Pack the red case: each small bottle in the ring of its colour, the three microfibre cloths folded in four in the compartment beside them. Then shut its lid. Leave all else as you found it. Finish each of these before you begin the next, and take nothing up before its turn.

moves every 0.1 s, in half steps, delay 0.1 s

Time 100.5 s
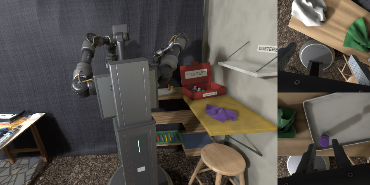C522 R534619581497599513598500521034e582514549 L438569584500600500597500523110e412503525

R500548500
R500530498
R500512498
hold
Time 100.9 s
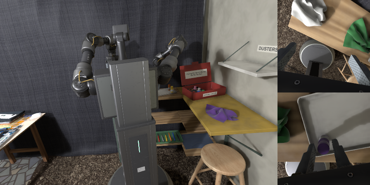C522 R534627581497599513598500521034e581520553 L438570584500600500597500523110e412503525

hold
hold
R500500500500500500479
hold
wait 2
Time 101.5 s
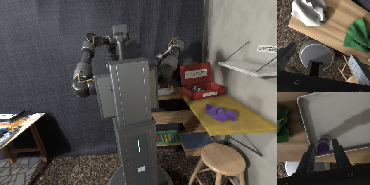C522 R534627581497599513598500521031e581520553 L438570584500600500597500523110e412503525

hold
hold
hold
R500498500500500500490
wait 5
R500482500
R500458500
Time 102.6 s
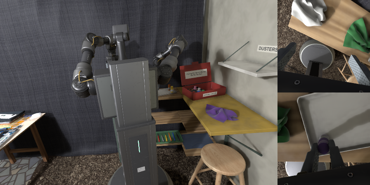C522 R534627581497599513598500521021e581520553 L438570584500600500597500523110e412503525

R498430500e512466467
R500414498e523472462
R502408496e525472459
R515418494
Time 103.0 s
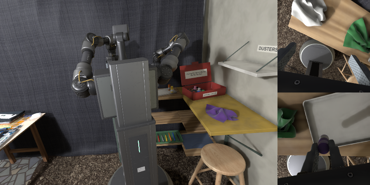C522 R534615581497599513598500521021e584514547 L438570584500600500597500523110e412503525

R545446481
R575474467
R596494455e585524428
R604500454e588536422
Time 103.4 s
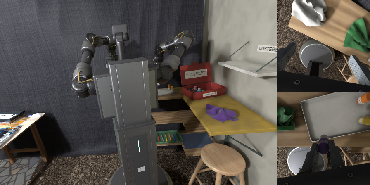C522 R542602577497599513598500521021e593512536 L437570584500600500597500524110e412503525

R602500452e586548420
R601500452e573542414
R600500454e560528406
R600500456e544512405
